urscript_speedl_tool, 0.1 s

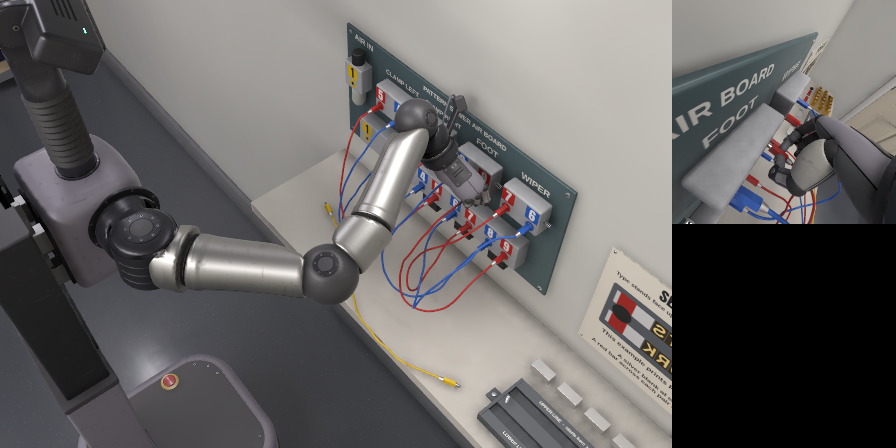R 205 1007 881, 22 92 32, 60 13 -79, 0, tips 14 30 91, 15 47 92, 5 38 53, -9 37 47. Base. Camera 1269, -3 77 63, 100 4 0

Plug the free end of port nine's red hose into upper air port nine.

speedl(in_tool([0.003, -0.002, 0.000, 0.41, 0.02, 0.18]), a=5)
rq_move(255)
set_thumb([0.000, 0.000, 0.000])
set_index([0.000, 0.000, 0.000])
set_middle([0.000, 0.000, 0.000])
set_ring([0.000, 0.000, 0.000])
set_base([0.000, 0.000, 0.00])
